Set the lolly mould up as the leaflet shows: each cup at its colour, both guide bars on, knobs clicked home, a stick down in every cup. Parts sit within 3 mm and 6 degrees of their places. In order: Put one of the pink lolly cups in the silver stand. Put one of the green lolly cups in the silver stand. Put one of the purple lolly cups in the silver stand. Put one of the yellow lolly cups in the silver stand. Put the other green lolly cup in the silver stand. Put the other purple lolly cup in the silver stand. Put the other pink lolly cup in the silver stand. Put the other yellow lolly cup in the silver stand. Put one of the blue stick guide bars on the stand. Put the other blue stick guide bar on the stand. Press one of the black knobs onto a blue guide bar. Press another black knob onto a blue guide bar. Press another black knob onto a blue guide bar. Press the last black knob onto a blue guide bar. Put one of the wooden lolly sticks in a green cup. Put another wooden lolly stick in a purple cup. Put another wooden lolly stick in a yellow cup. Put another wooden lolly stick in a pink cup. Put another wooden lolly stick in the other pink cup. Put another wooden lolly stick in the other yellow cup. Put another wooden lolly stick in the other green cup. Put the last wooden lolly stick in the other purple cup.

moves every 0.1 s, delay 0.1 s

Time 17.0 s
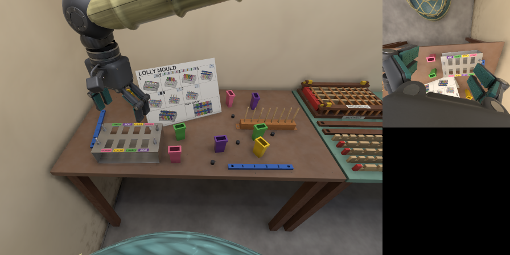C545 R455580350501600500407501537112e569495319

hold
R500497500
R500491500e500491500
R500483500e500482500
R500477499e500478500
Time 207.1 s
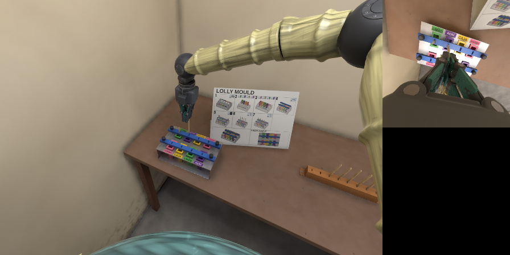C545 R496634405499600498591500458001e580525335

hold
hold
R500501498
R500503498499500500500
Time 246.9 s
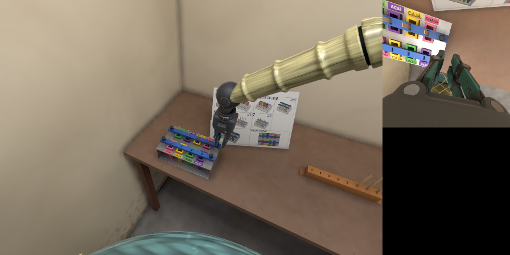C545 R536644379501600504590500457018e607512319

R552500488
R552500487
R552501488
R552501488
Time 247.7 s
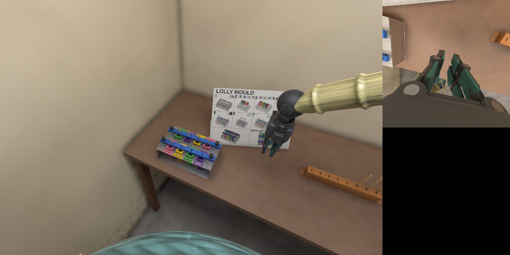C545 R585645368500600502590501456018e643514290

R552500488499501499500
R552500488
R552500488
R552500488
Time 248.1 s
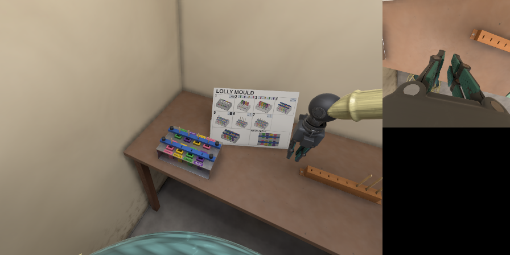C545 R608645362500600502590500455018e656517275

R552501488
R552500488
R552500488499500500500
R552500488
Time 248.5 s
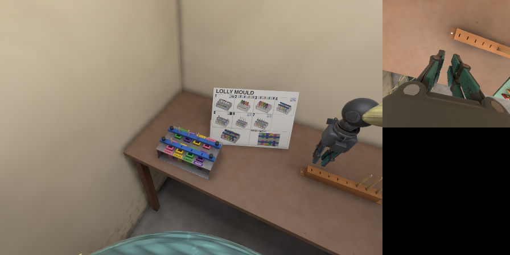C545 R629645358500600502590500456018e663520264

R551501488
R551501488500501499500
R551501488
R551502488
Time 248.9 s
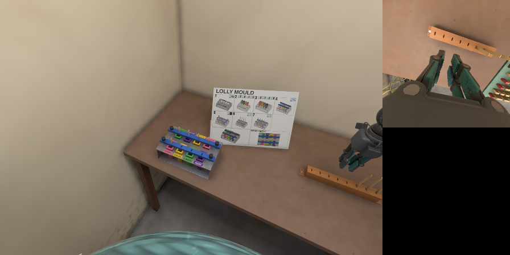C545 R655646351500600501589501455018e672527248

R547504489499500500500
R541506490
R533508492
R524510494
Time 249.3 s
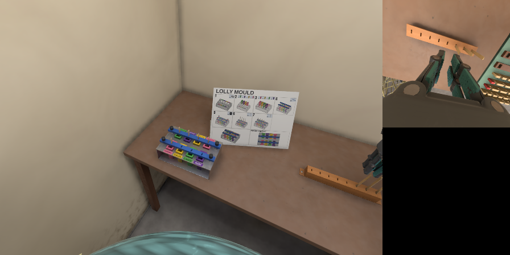C545 R673648347499600500589501455018e675533241

R515510496
R508509499
R502506500
hold
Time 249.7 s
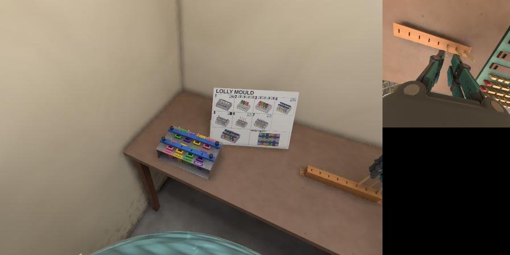C545 R678652346499600500589501455018e676535241

hold
hold
hold
hold
hold
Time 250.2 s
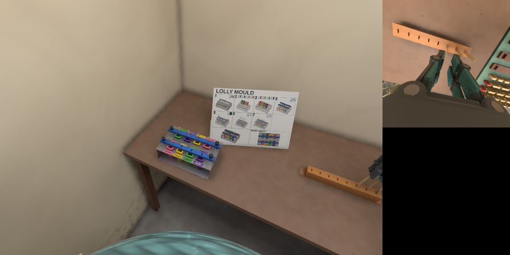C545 R678653346500600500589500455018e676535241

R499499501
hold
hold
hold
R497507498500501500500
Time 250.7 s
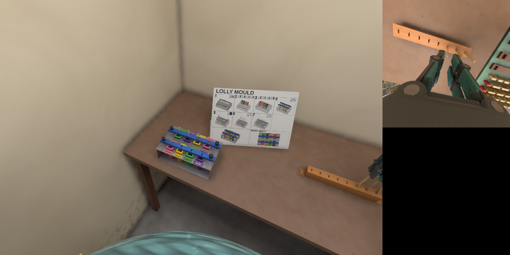C545 R678652346500600500589500455018e676535241

R495515496500501500497
R497517497
R499516499
R499514500
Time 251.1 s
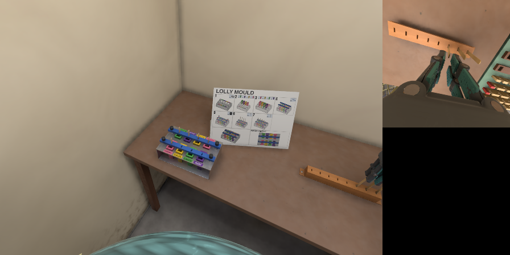C545 R677659345500600500589500454015e676537243

R499512500
R499507499
hold
hold
